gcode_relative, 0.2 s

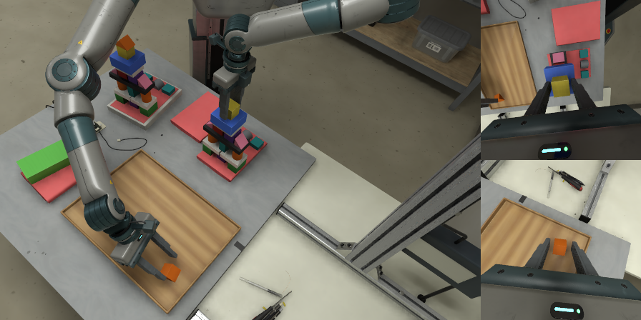R 792 -304 70, 29 44 -85, 84 -55 0, 55. L 424 -68 272, 0 0 -100, -64 77 0, 53. Base. Camera 1087 -263 1015, -53 21 -82, 21 97 11

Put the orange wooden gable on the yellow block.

T2 G91 G1 X-0.3 Y-0.2 Z12.0
